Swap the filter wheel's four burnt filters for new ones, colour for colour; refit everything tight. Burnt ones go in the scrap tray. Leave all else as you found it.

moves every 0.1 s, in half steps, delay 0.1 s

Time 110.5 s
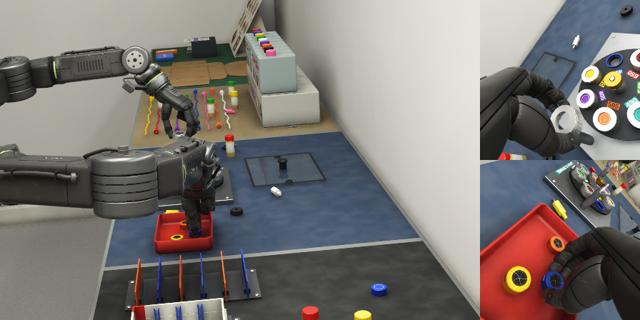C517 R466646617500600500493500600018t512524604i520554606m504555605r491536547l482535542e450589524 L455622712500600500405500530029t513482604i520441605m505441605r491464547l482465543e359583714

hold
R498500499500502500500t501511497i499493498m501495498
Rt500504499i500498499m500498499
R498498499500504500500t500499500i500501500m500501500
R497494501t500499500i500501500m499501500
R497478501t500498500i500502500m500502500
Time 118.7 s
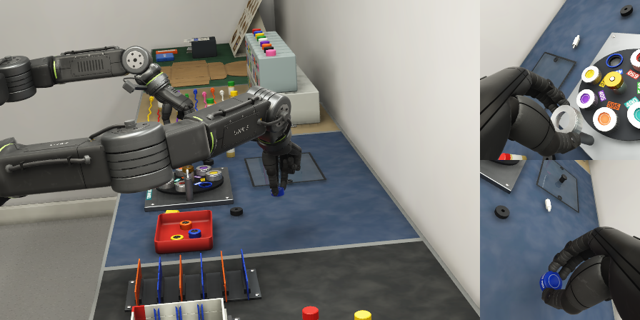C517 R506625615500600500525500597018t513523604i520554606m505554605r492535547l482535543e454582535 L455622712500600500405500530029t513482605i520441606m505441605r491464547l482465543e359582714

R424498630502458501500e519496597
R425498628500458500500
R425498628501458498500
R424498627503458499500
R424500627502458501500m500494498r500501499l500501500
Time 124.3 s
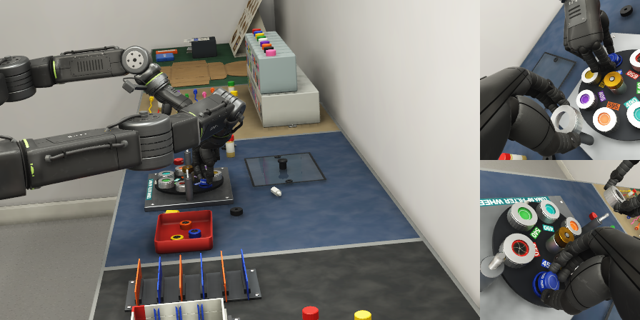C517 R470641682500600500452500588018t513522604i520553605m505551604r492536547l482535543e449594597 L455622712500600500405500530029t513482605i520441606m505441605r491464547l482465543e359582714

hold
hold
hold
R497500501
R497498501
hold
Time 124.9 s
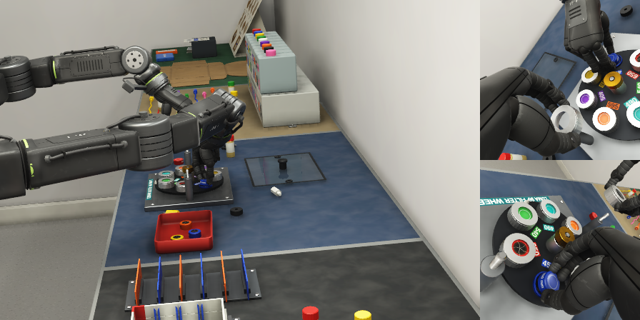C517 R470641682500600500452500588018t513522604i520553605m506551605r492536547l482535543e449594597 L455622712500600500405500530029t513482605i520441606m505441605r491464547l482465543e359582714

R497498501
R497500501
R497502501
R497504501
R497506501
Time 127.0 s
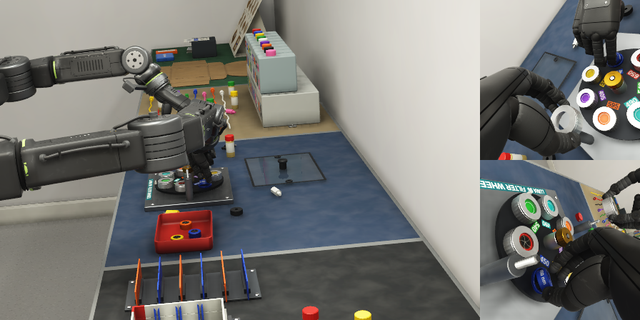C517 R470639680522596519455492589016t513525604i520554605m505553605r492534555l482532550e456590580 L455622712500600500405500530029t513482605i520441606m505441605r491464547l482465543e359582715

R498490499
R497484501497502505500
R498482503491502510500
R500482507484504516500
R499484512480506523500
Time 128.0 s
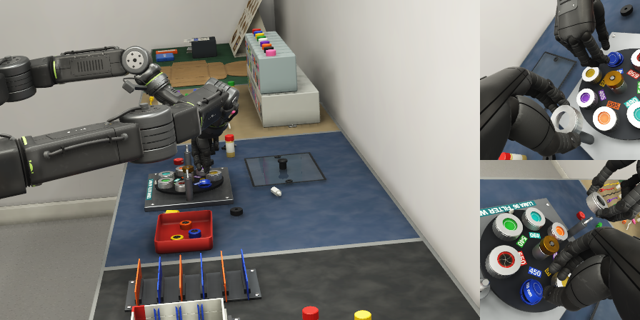C517 R469635683500600500461500592015t513526604i520553605m505553606r492534555l482532550e451590594 L455622712500600500405500530029t513482605i520441606m505441605r491464547l482465543e359582715

hold
Ri500499500m500498500
R499500497t499504500i500495500m500494500
R498502496
R497504498t500504500
R497506498t501504499i500497499m500497499
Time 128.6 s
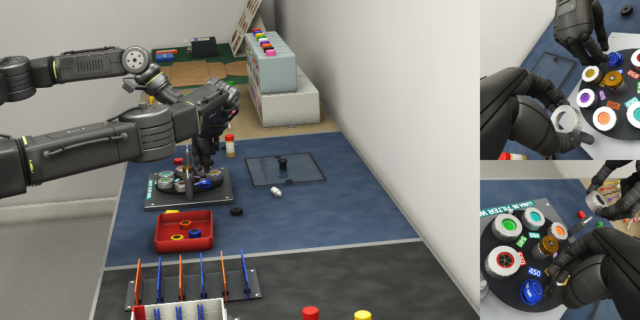C517 R469635683500600500461500592008t512528604i520549606m505549606r492534555l482532550e450590595 L455622712500600500405500530029t513482605i520441606m505441605r491464547l482465543e359582715

R499506497t500501500i500499500m500500499
R499508497t500501500m500501500
R498508496
R497506498
R498506496
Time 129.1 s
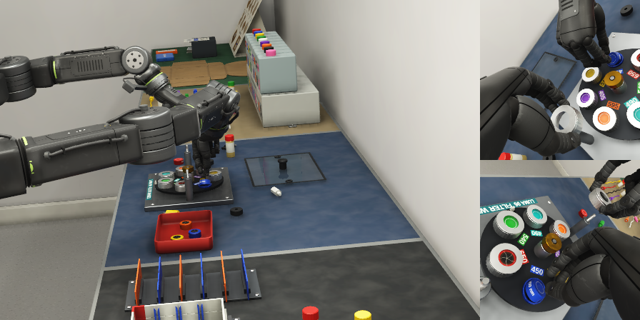C517 R469637683500600500461500592004t513531604i520547605m505548605r492534555l482532550e450591595 L455622712500600500405500530029t513482605i520441606m505441605r491464547l482465543e359582715

R499506494
R498508492
R498506492
R497504491
hold
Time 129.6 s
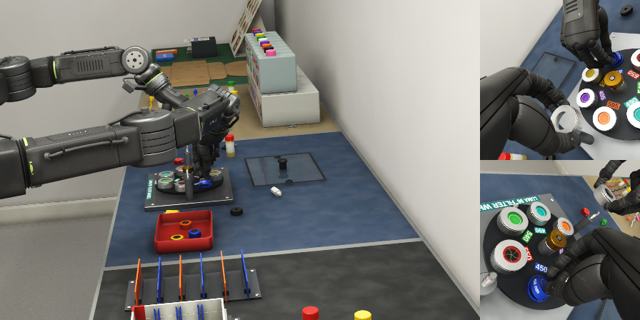C517 R469638682500600500461500592004t513531604i520547605m505548605r492534555l482532550e451592594 L455622712500600500405500530029t513482605i520441606m505441605r491464547l482465543e359582715

R498500492
R498500492t500499500
R498500492
R498502492
R497502493t500498501
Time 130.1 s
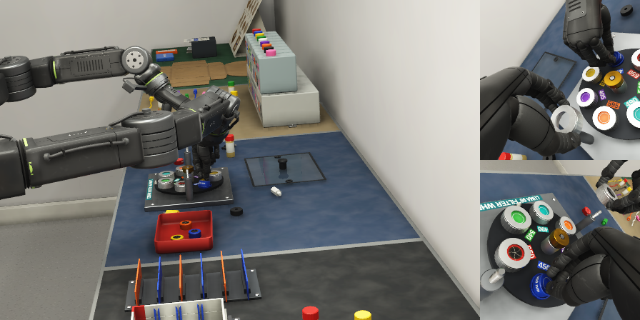C517 R469639681500600500461500592003t513532604i520547605m505548605r492534555l482532550e451592592 L455622712500600500405500530029t513482605i520441606m505441605r491464547l482465543e359582715

R497502493
R497498493
R500480493
R502458489e501478498
R504444483t500501500e503470495
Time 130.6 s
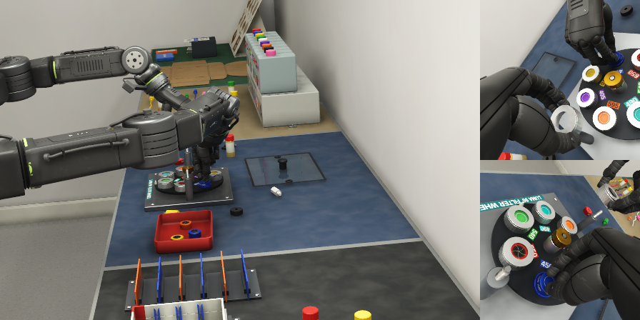C517 R469638680500600500461500592004t512531605i520547605m505548605r492534555l482532550e452591591 L455622712500600500405500530029t513482605i520441606m505441605r491464547l482465543e359582715

R503446481t500501500e502468489
R503464485e501482496
R501482491
hold
hold
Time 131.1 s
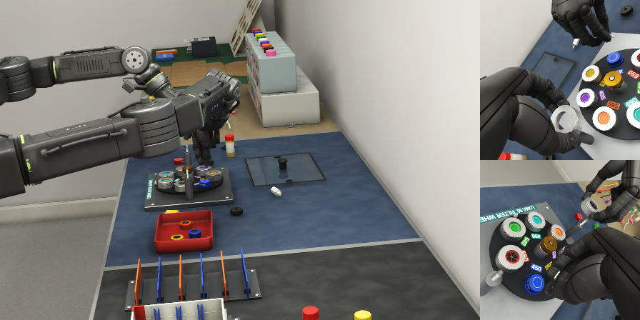C517 R470629677500600500461500592004t513531605i520547605m505548605r492534555l482532550e453586589 L455622712500600500405500530029t513482605i520441606m505441605r491464547l482465543e359582715

hold
R497482498t500495500i500505500m500505500 L505500482
R496466495500504500500t500489500i500511500m500510500 L513502463
R485452476500514500500t500488500i500512500m500512500 L524504439
R473452450500530500500m500508500 L532504420
R456466422500546500500i500504500 L542506403e548492468
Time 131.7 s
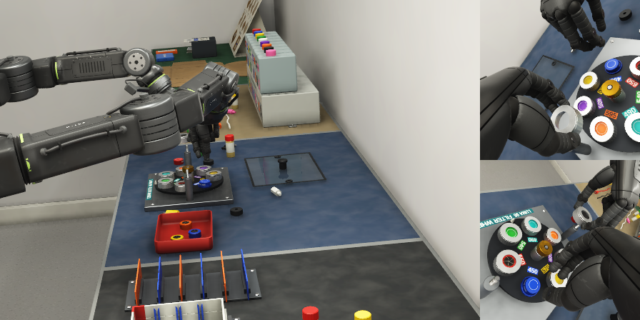C517 R470624677500600500464500593022t513522605i520557605m505557605r492534555l482532550e453583586 L457623707500600500405500530029t513482605i520441606m505441605r491464547l482465543e361582713

R443484401500558500500e512438371 L548510390e556492460
R439496401502558501500e500438379 L546522389e559498455
R444502411501552503500e490446404 L541534400t503481495m500509497
R458508438501540503500 L526554436
R472514459499526502500 L512566472
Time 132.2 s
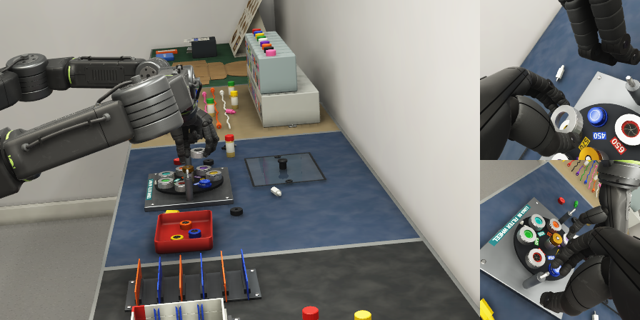C517 R459620657501600500503500600029t512519605i520561605m505561605r492534555l482532550e455570560 L468627684500600500405499530029t513482605i520441606m505441605r491464547l482465543e372581705

R485512480499514502500 L502564494
L497550501
L496534499
L496524499
L497514501
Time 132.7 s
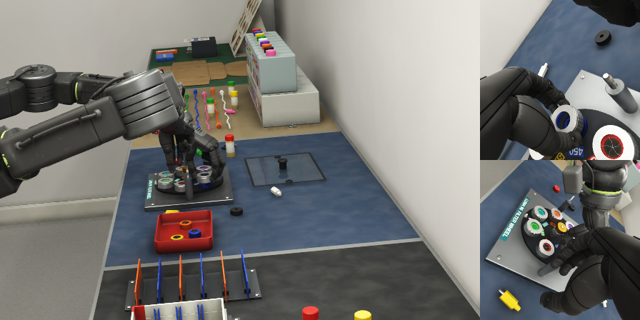C517 R455622652500600500516500599029t512519605i520561605m505561605r492534555l482532550e454567555 L469640680500600500405500530029t515482605i520441606m505441605r491464547l482465543e375587704

Lt500481495m500508497
hold
hold
hold
hold
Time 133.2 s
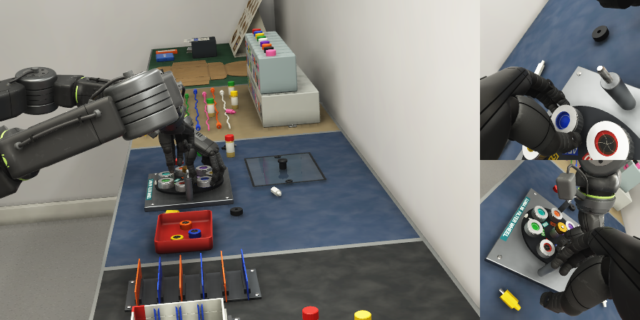C517 R455622652500600500516500599029t512519605i520561605m505561605r492534555l482532550e454567555 L469642680500600500405500530029t514482605i520441606m505441605r491464547l482465543e375588704

R497498501 L496498499
hold
hold
R497500501 L497498501
hold
hold
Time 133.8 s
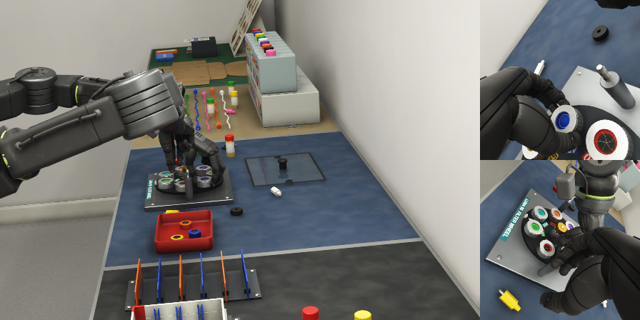C517 R455622652500600500515500599029t512519605i520561605m505561605r492534555l482532550e454567555 L469642680500600500405500530029t514482605i520441606m506441605r491464547l482465543e375588704

L497498501500498500500t500486497i498508498m500506498
Lt500495499i499503499m500502499
L498500499500496500500t500501500i500499500m500499500
L498498499t500501500m500499500
L498492499500500500500t500502500i500498500m500498500
L496486499500504500500t500502500i500498500m500498500
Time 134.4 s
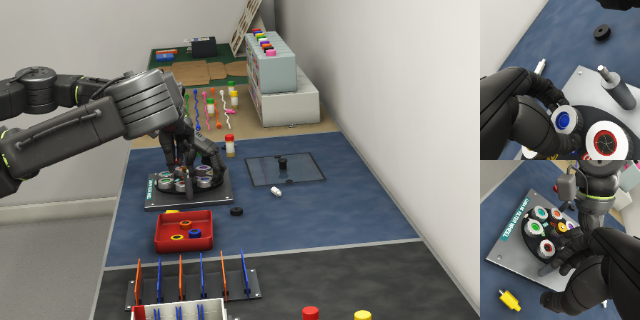C517 R455622652500600500515500599029t512519605i520561605m505561605r492534555l482532550e454567555 L469642681500600500404500528032t514484605i520440606m505439605r491464547l482465543e375588704

L496478499t500503500i500497500m500497500
L496474499t500501500i500497500m500498500r500500501l500500501
L498480499t499500500i500498500m500499500r500503503l500501503
Lt499499500r500502505
L498496499i500501500r500501503l501501504
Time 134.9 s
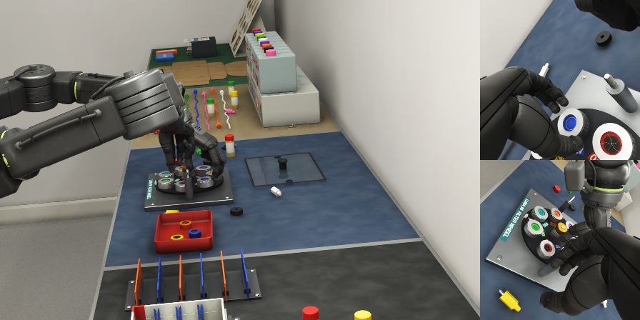C517 R455622652500600500515500599029t512519605i520561605m505561605r492534555l482532550e454567555 L469638681500600500404500530038t514486605i520436606m505436605r492465548l482466544e375587704

Lr500500502l501501503
Lt500499500r500500502l501501503
Lt500496500i500504500m500503500r500500504
Lt500491500i500509500m500509500l500500502
Lt500489500i500506500m500511500
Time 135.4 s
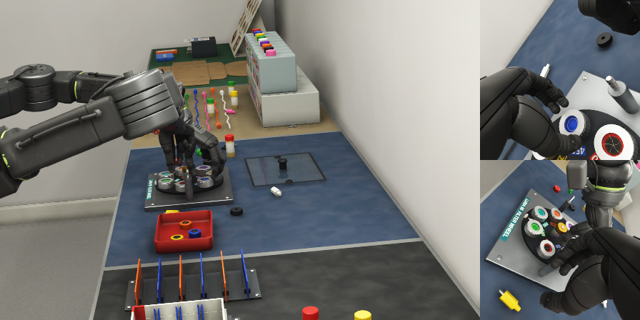C517 R455622652500600500515500599029t512519605i520561605m505561605r492534555l482532550e454567555 L469637681500600500405500530033t513484605i520439606m505438605r492466554l482467549e375586704

Lt500495500i500507500m500506500
Lt500498500i500503500
Lt501486495i499509497m499507497r500500499l500500499
Lt500498500i500502500m500502500r500500501l501500500
L497504501t501489496i499506498m500505498r500500499l500500499
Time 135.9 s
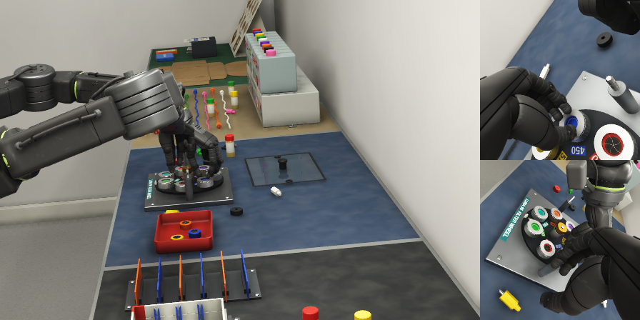C517 R455622652500600500515500599029t512519605i520561605m505561605r492534555l482532550e454567555 L469637681500600500405500530007t513470603i520450604m505449604r492466555l482467550e375586704

L497508501t499505502i500497501m500498501r500500501l500500501e505498496
L497512501m500498501l500500501e505500496
L498512499l501500500e505504496
L497516498
L496522499t499505501
